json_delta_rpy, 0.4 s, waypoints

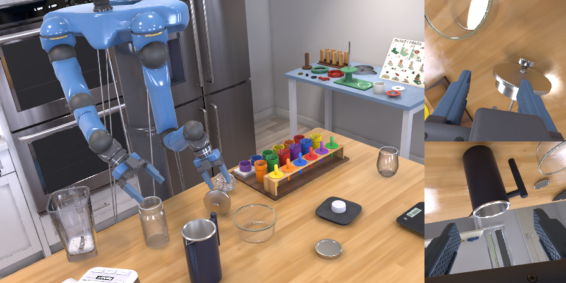R 604 391 286, 13 73 -67, -95 27 12, 94. L 323 525 147, 8 38 -92, 15 -92 -37, 62. Base. Camera 1701 1037 1049, -84 -32 -44, -30 95 -11

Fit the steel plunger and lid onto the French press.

{"right": {"position": {"x": -0.2, "y": -1.1, "z": 0.7}}, "left": {"position": {"x": 13.4, "y": -42.3, "z": -7.6}, "rotation": {"roll": 14.2, "pitch": 9.6, "yaw": 5.0}}, "base": {"forward": -0.1, "left": 0.1, "turn_left": 0.0}}
